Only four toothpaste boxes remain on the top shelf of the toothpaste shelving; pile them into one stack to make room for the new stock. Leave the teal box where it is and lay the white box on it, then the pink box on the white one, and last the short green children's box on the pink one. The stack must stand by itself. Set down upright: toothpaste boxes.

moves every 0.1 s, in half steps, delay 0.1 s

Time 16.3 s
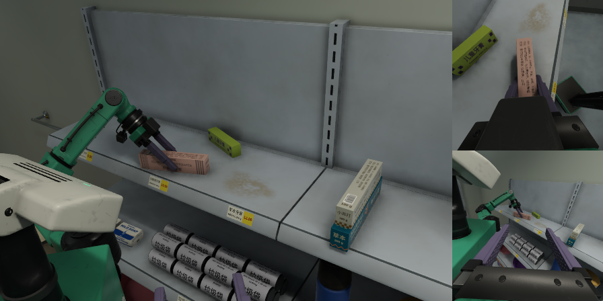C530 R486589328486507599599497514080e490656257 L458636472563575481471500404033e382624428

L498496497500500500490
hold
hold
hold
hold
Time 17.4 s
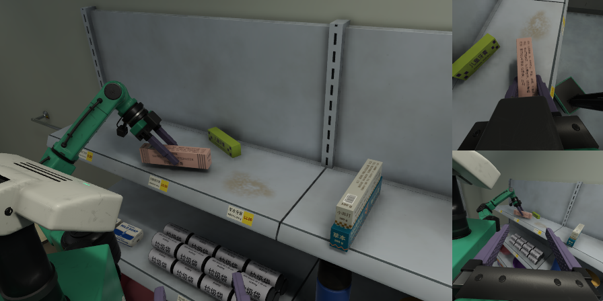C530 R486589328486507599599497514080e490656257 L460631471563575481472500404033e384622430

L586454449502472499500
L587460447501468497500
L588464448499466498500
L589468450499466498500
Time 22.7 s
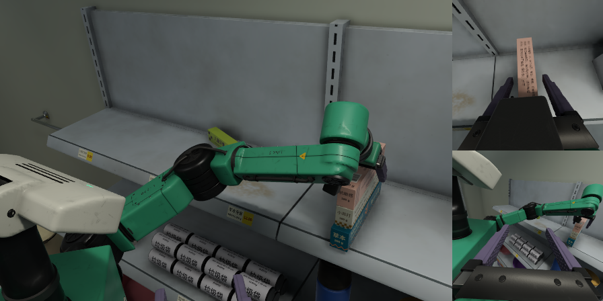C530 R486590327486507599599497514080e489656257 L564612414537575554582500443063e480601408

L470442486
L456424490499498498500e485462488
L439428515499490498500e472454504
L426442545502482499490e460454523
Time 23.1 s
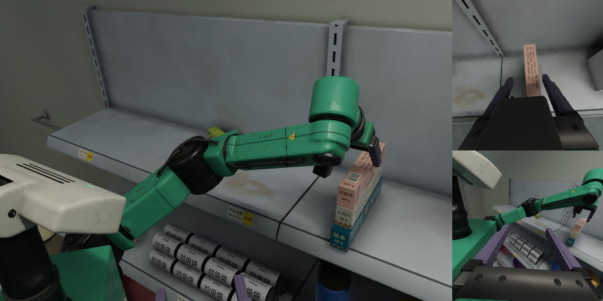C530 R486590327486507599599497514080e490656257 L557599412537575554583500444063e478596406

L423462568502474499500e455460534
L424478582500468500500e454466532
L427490587500464500500e453472530
L429496586501464502500e451476527
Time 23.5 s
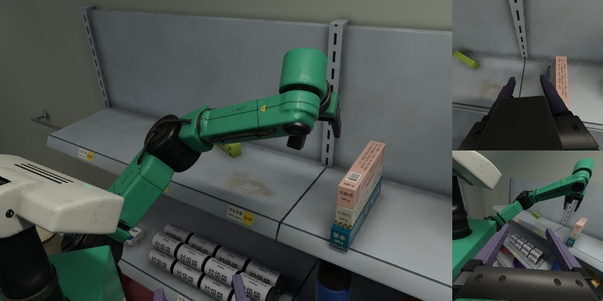C530 R486589327486507599599497514080e490656257 L541592427526574562592499462053e468587413

L428502584503466501500e453482527
L430506583502466499500e458490527
L431510585502464499500e464494525
L432516586501464502500e469498522
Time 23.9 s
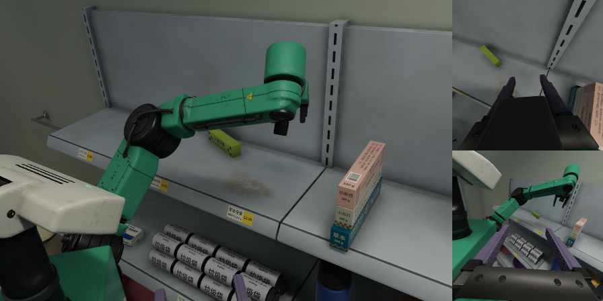C530 R486589327486507599599497514080e490656257 L526593446509573567599499487053e457583420

L433522585501466502500e474504522
L437524583503466501500e476510522
L439528582503466501500e481512522
L437532580503466501500e483516522
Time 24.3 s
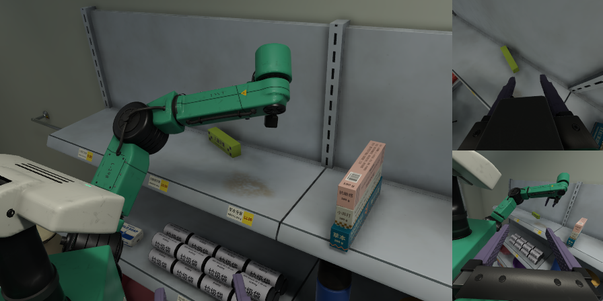C530 R486589327486507599599497514080e490656257 L513598464491573568599500514053e450584426

L438536578503464501500e488520522
L441542575503464501500
L445550573503466501500
L449556566503470501500
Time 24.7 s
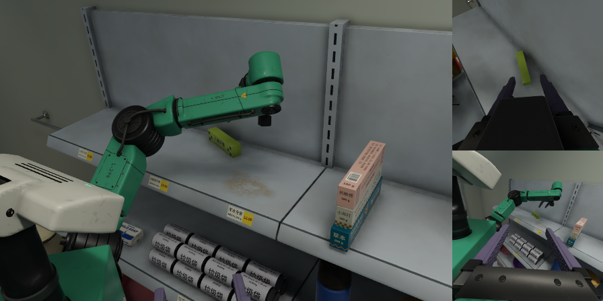C530 R486589327486507599599497514080e490656257 L500608482473572564592500539053e446588431

L460554552503478501500e496538524
L468548539501488502500e495540525
L479534523500494500500
L488520510
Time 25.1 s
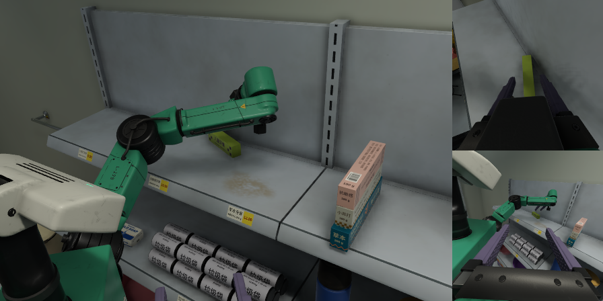C530 R486589328486507599599497514080e490656257 L492619493463571560585500552053e445596437

L494508502
hold
hold
hold
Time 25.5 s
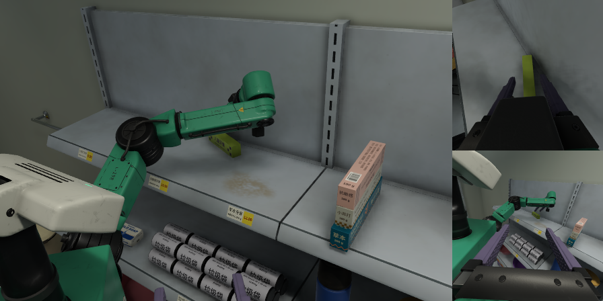C530 R486589327486507599599497514080e490656257 L491621494463571560585499553053e444598438

hold
hold
L496496498
L498496497
L498496497
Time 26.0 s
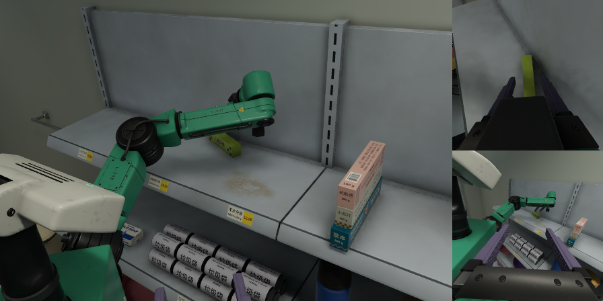C530 R486589327486507599599497514080e490656257 L491621494463571560585500553053e444598438

hold
hold
L493512504
L489526512501500502500e496524512
L486536519
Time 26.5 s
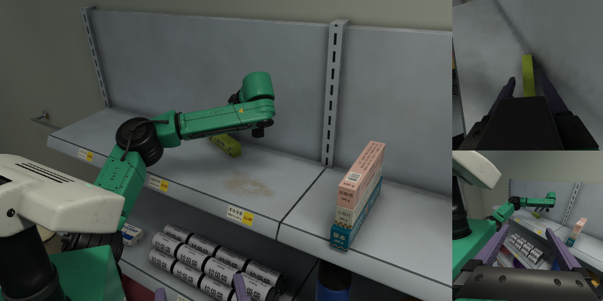C530 R486589327486507599599497514080e490656257 L491623495463571560585500553053e444599438

L485540521
L486538519e491528513
L488532515
L488526510
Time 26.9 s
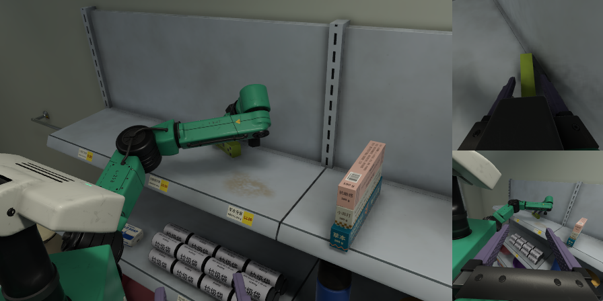C530 R486589328486507599599497514080e490656257 L488631499463571560585500553053e441605441

L490518506
L493512504
L497506502e501510502
L497502499e501510502
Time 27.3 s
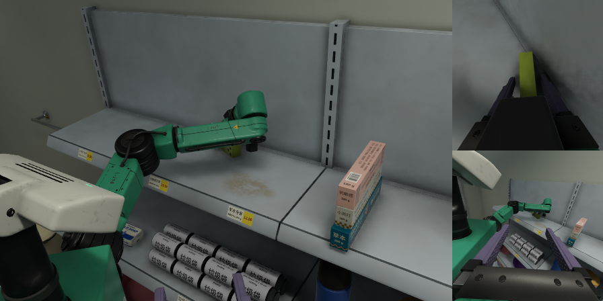C530 R486589327486507599599497514080e490656257 L487635501463570560585500553053e440608443

hold
hold
L496498498500500500469
hold
